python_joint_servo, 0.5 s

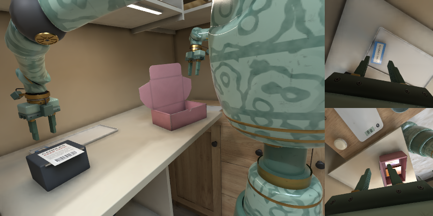R joints 83 23 -79 61 124 -104 -29, 570 -140 1079, -6 23 -97, -99 -13 3, 46. L joints 67 62 -84 52 105 -70 -130, 484 605 948, 15 11 -98, 63 -77 1, 52. Torso joints 447. Base. Camera -232 472 1145, 87 -43 -25, -46 -88 -10
right.servo_j([1.440, 0.400, -1.372, 1.057, 2.158, -1.817, -0.500])
right.gripper.move(0.046)
left.servo_j([1.165, 1.087, -1.464, 0.915, 1.836, -1.223, -2.264])
left.gripper.move(0.052)
torso.move(0.447)
base.move(0.000, 0.000, 0.000)

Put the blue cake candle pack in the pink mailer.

right.servo_j([1.440, 0.400, -1.372, 1.057, 2.158, -1.818, -0.500])
left.servo_j([1.029, 0.982, -1.447, 0.768, 1.778, -1.019, -2.366])
